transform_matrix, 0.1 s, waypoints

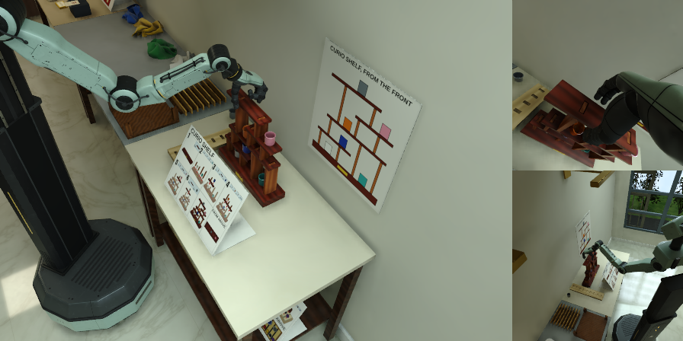R 649 436 1147, 1 0 -100, 57 82 0, 74, tips 20 9 149, 31 102 150, 8 102 150, -13 48 76. Base. Camera 1157 -763 2111, -25 65 -72, 92 39 4
matrix: -0.824 0.567 0.009 0.649 0.567 0.824 -0.005 0.436 -0.010 0.001 -1.000 1.147; gripper: 0.074; thumb: 0.020 0.009 0.149; index: 0.031 0.102 0.150; middle: 0.008 0.102 0.150; ring: -0.013 0.048 0.076
base: 0.000 0.000 0.000

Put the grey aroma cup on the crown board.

matrix: -0.821 0.571 0.010 0.649 0.571 0.821 -0.004 0.436 -0.010 0.002 -1.000 1.147; gripper: 0.080; thumb: 0.020 0.006 0.148; index: 0.031 0.105 0.150; middle: 0.008 0.105 0.150; ring: -0.013 0.049 0.079
base: 0.001 0.000 -0.001
